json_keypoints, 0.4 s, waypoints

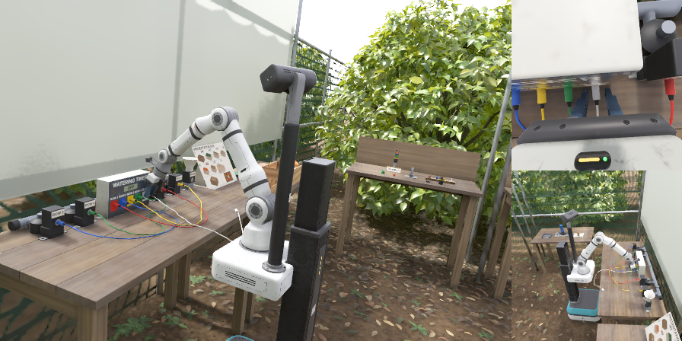R 687 -38 68, 43 3 -90, 7 -100 0, 30. Base. Camera -535 1355 620, 42 -88 -21, -89 -45 11
{"arm": {"points": [635.7, -41.8, 176.1, 685.2, -13.3, 67.6, 688.9, -63.5, 67.8]}, "base": [0.0, 0.0, 0.000]}

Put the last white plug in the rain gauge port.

{"arm": {"points": [602.0, -56.3, 202.4, 651.8, -28.5, 93.8, 654.8, -78.6, 94.0]}, "base": [0.2, 0.0, 0.000]}
